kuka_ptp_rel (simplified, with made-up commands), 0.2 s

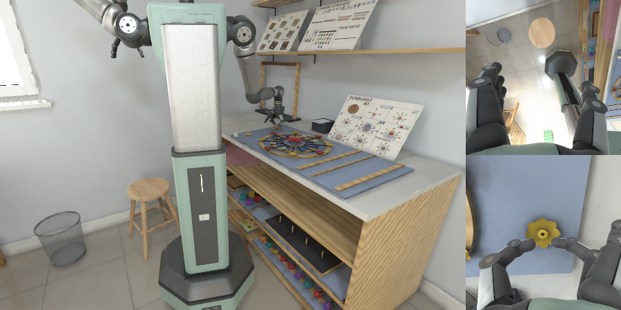R joints 19 14 33 68 37 -92 -91, 458 -573 841, 0 0 -100, 95 31 0, 23, tips 0 -21 129, 23 102 129, 0 20 131, -23 101 131. L joints 161 52 -139 121 -84 39 -127, 411 330 1316, 0 0 -100, 0 -100 0, 126, tips 0 76 145, 23 -74 147, 0 -74 147, -23 -74 147. Torso joints 890. Base. Camera -1118 34 1308, 91 -17 -38, -19 -98 -2

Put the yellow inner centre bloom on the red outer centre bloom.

R: PTP_REL {A1 0.52, A2 -0.45, A3 1.30, A4 -1.72, A5 -0.86, A6 1.93, A7 -0.19}
R: GRIP(22.4)
